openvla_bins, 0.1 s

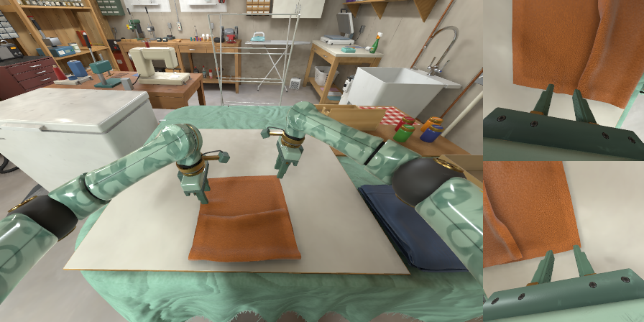R 136 35 601, -16 76 62, -1 -63 77, 38. L -113 104 520, 11 72 69, 1 69 -72, 37. Base. Head 0 42. Camera 1300, 0 -74 -67

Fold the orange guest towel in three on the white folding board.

128 128 128 128 128 128 88 127 123 134 126 129 127 86 128 128 128 128 128
